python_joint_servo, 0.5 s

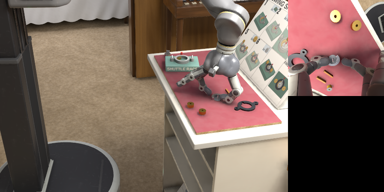R joints -4 85 -53 67 -92 -77 3, 652 -250 18, -9 6 -99, -81 58 11, 32, tips 0 -29 158, 30 125 157, 0 26 160, -30 125 157. Torso joints 905. Base. Camera 386 -1414 717, 2 86 -51, 100 -2 -1
arm.servo_j([-0.071, 1.482, -0.932, 1.169, -1.609, -1.337, 0.051])
arm.gripper.move(0.032)
arm.move_thumb(0.000, -0.029, 0.158)
arm.move_index(0.030, 0.125, 0.157)
arm.move_middle(0.000, 0.026, 0.160)
arm.move_ring(-0.030, 0.125, 0.157)
torso.move(0.905)
base.move(0.000, 0.000, 0.000)

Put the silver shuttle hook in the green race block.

arm.gripper.move(0.014)
arm.move_thumb(0.000, -0.022, 0.158)
arm.move_index(0.030, 0.124, 0.157)
arm.move_middle(0.000, 0.016, 0.160)
arm.move_ring(-0.030, 0.124, 0.157)
